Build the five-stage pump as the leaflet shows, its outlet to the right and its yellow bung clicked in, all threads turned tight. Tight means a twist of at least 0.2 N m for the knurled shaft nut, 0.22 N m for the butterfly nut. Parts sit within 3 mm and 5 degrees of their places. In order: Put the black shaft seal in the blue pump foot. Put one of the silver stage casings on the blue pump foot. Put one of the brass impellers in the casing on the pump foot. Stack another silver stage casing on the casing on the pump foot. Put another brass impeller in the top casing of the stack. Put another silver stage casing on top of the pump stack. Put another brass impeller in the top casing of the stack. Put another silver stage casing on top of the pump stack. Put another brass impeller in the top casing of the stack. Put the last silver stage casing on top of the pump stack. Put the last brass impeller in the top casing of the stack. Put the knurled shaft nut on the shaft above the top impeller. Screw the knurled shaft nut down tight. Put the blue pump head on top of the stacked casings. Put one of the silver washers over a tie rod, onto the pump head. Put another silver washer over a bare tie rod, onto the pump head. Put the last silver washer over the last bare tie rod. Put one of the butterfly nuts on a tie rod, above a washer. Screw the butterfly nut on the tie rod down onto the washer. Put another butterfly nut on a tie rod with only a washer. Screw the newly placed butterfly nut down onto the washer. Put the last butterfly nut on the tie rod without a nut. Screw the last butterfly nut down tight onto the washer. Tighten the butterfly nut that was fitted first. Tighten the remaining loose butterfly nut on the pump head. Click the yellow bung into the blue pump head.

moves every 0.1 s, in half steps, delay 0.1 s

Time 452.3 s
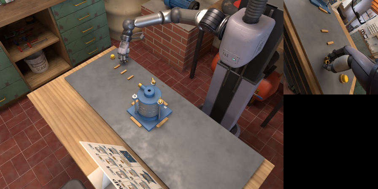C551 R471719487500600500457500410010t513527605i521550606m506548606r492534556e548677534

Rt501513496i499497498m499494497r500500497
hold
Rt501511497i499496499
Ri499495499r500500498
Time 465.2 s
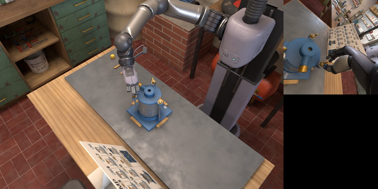C551 R488676393500600499522499402016t513525604i520554605m505553605r492534555e516629480

hold
R502498500500464500500
R502502500500434500500
R502516498500434500500
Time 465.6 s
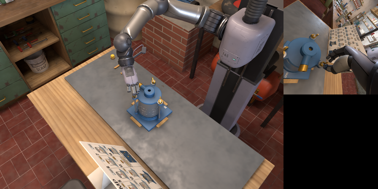C551 R487676394500600500535500406016t513525604i520554605m505553605r492534555e516630477

R502530496500464500500
R502528498502528502500e496508522
R502518500502584502500e506478562
R504504502500620502500e516450574
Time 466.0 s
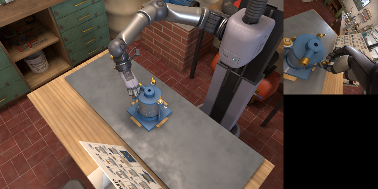C551 R487680393500600501541501409016t513525604i520554605m505555605r492534555e515633474

R504500500498632500500
R506498498496632500500
R504500498496630500500m500497499e570368470
R504498500496630502500
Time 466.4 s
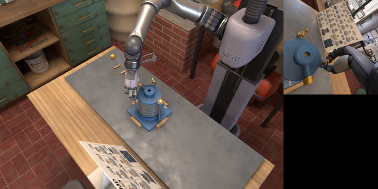C551 R488680393500600502473502404017t512525605i520554605m505555606r492534555e519623482

R502496502498632502500m500497499
R498494504498638504500e626392362
R496492504498644504500
R496492504498650504500t502501500
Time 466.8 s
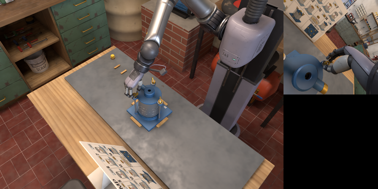C551 R488681393502600501417502445017t512524605i520554605m506555605r492534555e534602467

R498494504500652504500t501501500m499497499
R502496502500652504500e548538378
R504498500500652504500
R506498498500652502500
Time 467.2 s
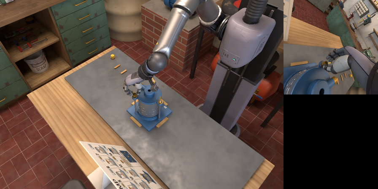C551 R487680393501600500403501524017t513525605i520554605m505554605r492534555e547600446

R506498498500652502500t500501500m500497499e478604412
R508494498502640500500
R508482498502600500500
R508470498502546500500t501501499
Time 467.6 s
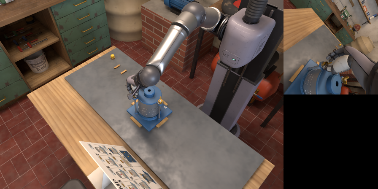C551 R487680393500600500450500587017t512524605i520554605m505554605r492534555e546614432

R506470500500472500500t501501499
R506478502500412500500e532414544
R506488502500372500500m500499499e540392566
R504494502502356500500m500502500
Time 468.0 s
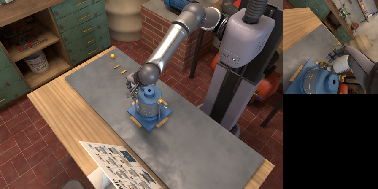C551 R487676393500600500432500573014t513526604i520554605m505551604r492534555e548610434

R504498500502350500500t500499501m500502501
R506498500500348500500m500502501
R508498500500346498500e464452624
R508498500498348498500e432480640
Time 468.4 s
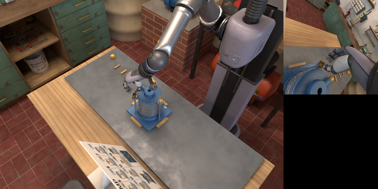C551 R487676393500600501401500511016t513525605i520554605m505553605r492534555e550600445

R506500498498350498500e400518652
R504500498498352500500
R502498498498358500500
R498498500498364500500
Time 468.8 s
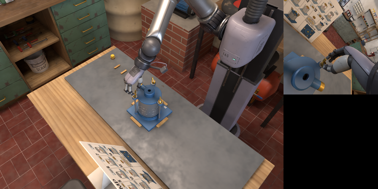C551 R488676393501600502425502434016t513525605i520554605m505554605r492534555e537599467

R494496502496366500500
R492496504496366500500
R494496506496360500500
R496498504498356498500
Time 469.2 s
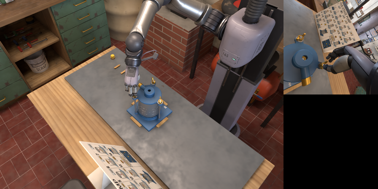C551 R488676393500600502488502401016t513525605i520554605m505554605r492534555e521619481

R502498502496374498500
R504498498496416498500
R506498500496456498500
hold
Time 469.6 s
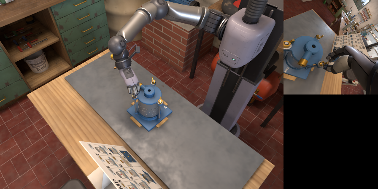C551 R487676393500600500548500412016t513525605i520554605m505554605r492534555e516631473

R504498502
hold
hold
R502516498
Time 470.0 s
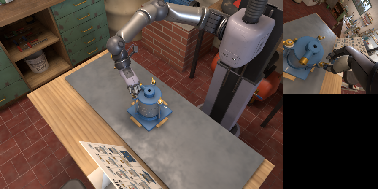C551 R488676393500600500552500414016t513525605i520554605m505554605r492534555e516632472

R500530498500508502500
R500532500502546502500e498500542
R500520500500590502500
R502506502500622502500
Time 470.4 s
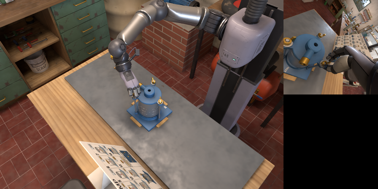C551 R487680393499600501535502406018t513525605i520554605m505556606r492534555e515631476

R504500502498634502500
R508498500496632500500m500496499
R508498498496630500500e584360456
R508498500496630500500m500495498e616348402
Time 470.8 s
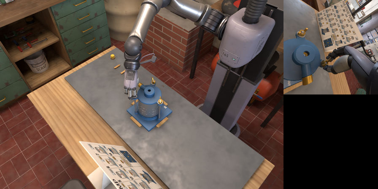C551 R487681393500600502465502406019t510523605i520554605m505556606r492534555e522616479

R504496502498636502500t503502499m500495498e648358354
R502490504498642504500t505503499m500494498
R500488504498650506500t506503499
R500488502498652508500t506502500m500495498e622490344
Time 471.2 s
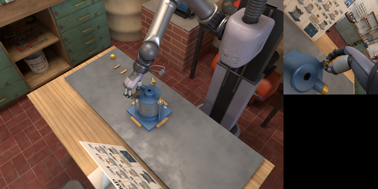C551 R487682393502600502411503454018t510525604i520554605m505557606r492534555e544598456

R502488500498654508500t503505499i500498500e580526370
R502490498498654506500t502510498i499496499m500493497r500500498e542552388
R504492496500654504500t502514496i499494498m499491496e514572400
R506494494500654504500m499492497r500500497e488592410
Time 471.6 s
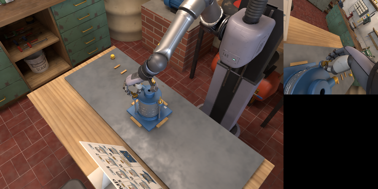C551 R487681394501600500403501525016t511525604i519551605m506556605r492534554e553600441

R506496492500654502500t504510497m500494498
R506494492500640502500t503504499i500501501r500500498
R504480492500598502500t504502500m500497499r500500498
R504470494502540500500t505498501i501502501r500500498
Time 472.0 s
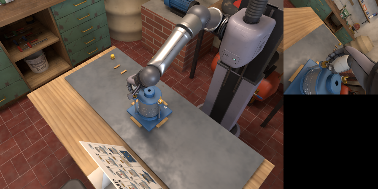C551 R487680393500600500451500587003t508533602i519549604m505550604r492534552e550615428

R502470496500466500500t505496502i501502500m500502501r500501498
R502478500500408500500t505496501r500501499
R502488502500372500500t503493502i500503501m501503502r500500505e552388558
R506494502502356502500r500499505e538392578
